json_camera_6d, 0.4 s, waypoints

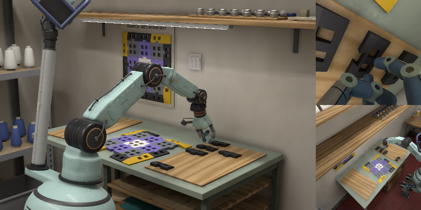R 235 177 2287, 22 87 44, 64 -47 61, 29, tips 0 29 103, 16 9 147, -17 9 146. Base. Camera 749, 0 -97 -23
{"arm": {"position": [0.235, 0.177, 2.287], "rotation": [-0.735, -0.152, 0.661, 0.642, -0.469, 0.607], "gripper": 0.029, "thumb": [0.000, 0.029, 0.103], "index": [0.016, 0.009, 0.147], "middle": [-0.017, 0.009, 0.146]}, "base": [0.000, 0.000, 0.000]}

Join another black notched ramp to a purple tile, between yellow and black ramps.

{"arm": {"position": [0.238, 0.203, 2.292], "rotation": [-0.726, -0.159, 0.669, 0.653, -0.463, 0.599], "gripper": 0.029, "thumb": [0.000, 0.028, 0.102], "index": [0.016, 0.009, 0.147], "middle": [-0.017, 0.009, 0.147]}, "base": [0.000, 0.000, 0.000]}
